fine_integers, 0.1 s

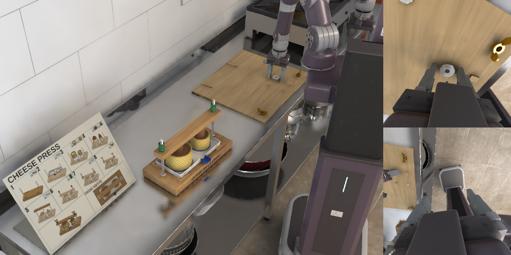R 283 48 299, 0 0 -100, 0 -100 0, 94. L 353 364 25, -1 0 -100, -16 -99 0, 52. Base. Camera -1666 219 1361, 74 21 -64, 27 -96 0
28348,4784,29894,31390,0,-28,9400,35295,36415,2508,31310,-2511,-138,5241,0,0,0

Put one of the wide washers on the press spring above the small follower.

28304,4740,29903,31394,-2,-24,9400,35278,36381,1963,31328,-2515,-42,5241,-2,3,-1
